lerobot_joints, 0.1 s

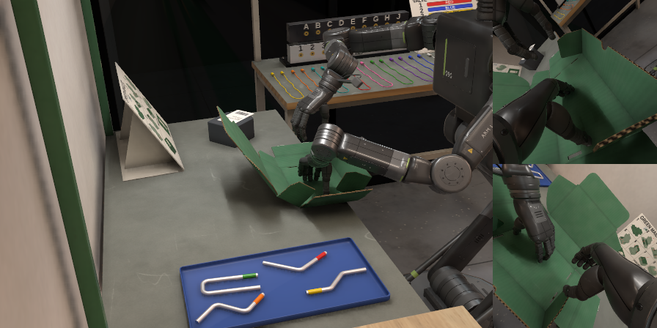R joints 79 41 -83 117 45 -75 65, 472 -91 971, 5 1 -100, 97 24 5, 50, tips 16 14 125, 21 79 125, 4 79 125, -13 80 122, -27 82 110. L joints 46 13 -33 75 67 -88 -60, 498 46 865, 2 -4 -100, 5 100 -4, 96, tips 15 13 122, 21 -106 124, 4 -106 125, -13 -107 121, -28 -103 103. Torso joints 319. Base. Camera 959 1402 1646, -17 -88 -44, -98 21 -6
{"right_j1.pos": 78.5, "right_j2.pos": 40.5, "right_j3.pos": -82.5, "right_j4.pos": 116.9, "right_j5.pos": 45.4, "right_j6.pos": -75.0, "right_j7.pos": 65.2, "right_grip.pos": 53, "right_thumb_x.pos": 15.6, "right_thumb_y.pos": 13.7, "right_thumb_z.pos": 124.7, "right_index_x.pos": 21.1, "right_index_y.pos": 79.0, "right_index_z.pos": 125.4, "right_middle_x.pos": 4.2, "right_middle_y.pos": 79.4, "right_middle_z.pos": 124.8, "right_ring_x.pos": -12.6, "right_ring_y.pos": 79.7, "right_ring_z.pos": 121.9, "right_little_x.pos": -27.4, "right_little_y.pos": 82.2, "right_little_z.pos": 109.5, "left_j1.pos": 45.5, "left_j2.pos": 13.2, "left_j3.pos": -33.2, "left_j4.pos": 75.2, "left_j5.pos": 67.0, "left_j6.pos": -87.5, "left_j7.pos": -59.9, "left_grip.pos": 100, "left_thumb_x.pos": 15.2, "left_thumb_y.pos": 12.8, "left_thumb_z.pos": 122.4, "left_index_x.pos": 21.1, "left_index_y.pos": -105.5, "left_index_z.pos": 124.3, "left_middle_x.pos": 3.9, "left_middle_y.pos": -106.3, "left_middle_z.pos": 125.5, "left_ring_x.pos": -12.6, "left_ring_y.pos": -107.2, "left_ring_z.pos": 121.5, "left_little_x.pos": -28.0, "left_little_y.pos": -103.1, "left_little_z.pos": 103.0, "t1.pos": 319.4, "forward.pos": 0.0, "left.pos": 0.0, "turn_left.pos": 0.0}

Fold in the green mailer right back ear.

{"right_j1.pos": 76.9, "right_j2.pos": 45.3, "right_j3.pos": -81.4, "right_j4.pos": 113.9, "right_j5.pos": 40.0, "right_j6.pos": -68.5, "right_j7.pos": 63.4, "right_grip.pos": 52, "right_thumb_x.pos": 14.6, "right_thumb_y.pos": 14.7, "right_thumb_z.pos": 124.7, "right_index_x.pos": 21.1, "right_index_y.pos": 79.1, "right_index_z.pos": 125.5, "right_middle_x.pos": 4.1, "right_middle_y.pos": 79.3, "right_middle_z.pos": 124.8, "right_ring_x.pos": -12.6, "right_ring_y.pos": 79.5, "right_ring_z.pos": 121.8, "right_little_x.pos": -27.5, "right_little_y.pos": 82.1, "right_little_z.pos": 109.6, "left_j1.pos": 44.9, "left_j2.pos": 12.8, "left_j3.pos": -33.7, "left_j4.pos": 73.6, "left_j5.pos": 66.4, "left_j6.pos": -86.9, "left_j7.pos": -60.8, "left_grip.pos": 92, "left_thumb_x.pos": 13.5, "left_thumb_y.pos": 8.0, "left_thumb_z.pos": 123.4, "left_index_x.pos": 21.1, "left_index_y.pos": -105.6, "left_index_z.pos": 124.2, "left_middle_x.pos": 2.9, "left_middle_y.pos": -107.0, "left_middle_z.pos": 126.6, "left_ring_x.pos": -12.6, "left_ring_y.pos": -106.4, "left_ring_z.pos": 121.5, "left_little_x.pos": -28.3, "left_little_y.pos": -104.3, "left_little_z.pos": 102.0, "t1.pos": 318.8, "forward.pos": -0.1, "left.pos": -0.1, "turn_left.pos": 0.0}
